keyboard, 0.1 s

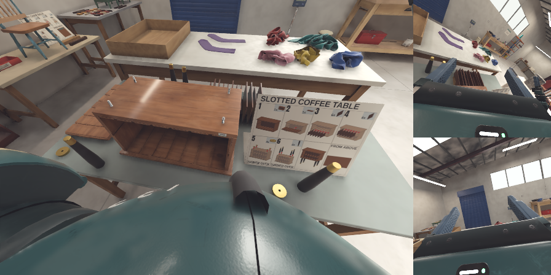R 363 -24 346, 11 -46 88, 99 0 -12, 110. L -263 -12 429, 65 13 75, 72 -41 -55, 110. Base. Head 13 51. Camera 565, 0 78 62, 100 0 0

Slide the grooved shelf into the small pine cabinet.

L> d1 f14 w4 k3 e3 l2
